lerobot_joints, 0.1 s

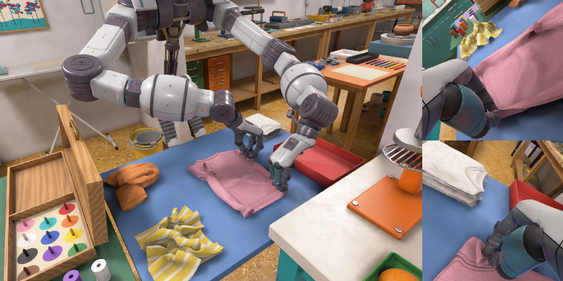R joints 90 43 -89 98 88 -47 -28, 670 -67 22, -2 -4 -100, 23 97 -5, 0, tips 21 58 148, 33 65 153, 6 67 152. L joints 89 7 -70 44 93 -62 -65, 880 -96 29, 7 0 -100, -3 100 0, 0, tips 22 -53 151, 25 -72 155, 6 -65 153. Torso joints 484. Base. Camera 1302 -621 585, -73 46 -51, 55 83 -5
{"right_j1.pos": 90.2, "right_j2.pos": 43.5, "right_j3.pos": -89.1, "right_j4.pos": 98.2, "right_j5.pos": 87.7, "right_j6.pos": -46.8, "right_j7.pos": -27.7, "right_grip.pos": 0, "right_thumb_x.pos": 21.1, "right_thumb_y.pos": 57.9, "right_thumb_z.pos": 148.4, "right_index_x.pos": 33.4, "right_index_y.pos": 65.0, "right_index_z.pos": 152.8, "right_middle_x.pos": 5.5, "right_middle_y.pos": 67.0, "right_middle_z.pos": 152.5, "left_j1.pos": 89.1, "left_j2.pos": 7.3, "left_j3.pos": -70.1, "left_j4.pos": 44.1, "left_j5.pos": 93.4, "left_j6.pos": -61.9, "left_j7.pos": -64.6, "left_grip.pos": 0, "left_thumb_x.pos": 22.3, "left_thumb_y.pos": -52.8, "left_thumb_z.pos": 151.4, "left_index_x.pos": 25.0, "left_index_y.pos": -71.8, "left_index_z.pos": 154.8, "left_middle_x.pos": 6.2, "left_middle_y.pos": -64.9, "left_middle_z.pos": 152.5, "t1.pos": 484.0, "forward.pos": 0.0, "left.pos": 0.0, "turn_left.pos": 0.0}

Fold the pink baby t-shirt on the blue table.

{"right_j1.pos": 90.1, "right_j2.pos": 43.4, "right_j3.pos": -89.2, "right_j4.pos": 98.1, "right_j5.pos": 87.6, "right_j6.pos": -46.8, "right_j7.pos": -27.7, "right_grip.pos": 0, "right_thumb_x.pos": 25.1, "right_thumb_y.pos": 79.9, "right_thumb_z.pos": 138.4, "right_index_x.pos": 29.0, "right_index_y.pos": 48.5, "right_index_z.pos": 144.5, "right_middle_x.pos": 6.3, "right_middle_y.pos": 59.1, "right_middle_z.pos": 148.5, "left_j1.pos": 89.2, "left_j2.pos": 7.3, "left_j3.pos": -70.1, "left_j4.pos": 44.0, "left_j5.pos": 93.4, "left_j6.pos": -61.9, "left_j7.pos": -64.7, "left_grip.pos": 0, "left_thumb_x.pos": 25.8, "left_thumb_y.pos": -82.1, "left_thumb_z.pos": 137.2, "left_index_x.pos": 28.7, "left_index_y.pos": -46.6, "left_index_z.pos": 144.6, "left_middle_x.pos": 6.8, "left_middle_y.pos": -57.9, "left_middle_z.pos": 149.1, "t1.pos": 483.8, "forward.pos": 0.0, "left.pos": 0.0, "turn_left.pos": 0.0}
